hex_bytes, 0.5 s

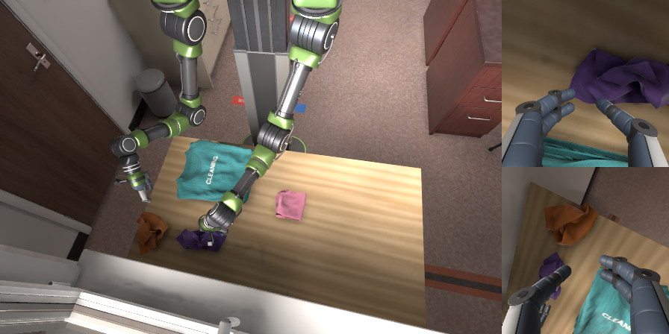R -542 1040 421, -4 98 -17, -31 15 94, 40, tips 0 -29 146, 12 28 147, -12 28 147. L -281 1182 295, 0 100 0, -100 0 1, 30, tips 0 24 146, 12 -23 147, -12 -23 147. Base. Camera 2022, -10 89 44, 99 11 0

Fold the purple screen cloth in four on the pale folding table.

800800800800800800AEA8008008008008008008008008007CB7F19017EC805B19C2D800800800800800800800800800800800800
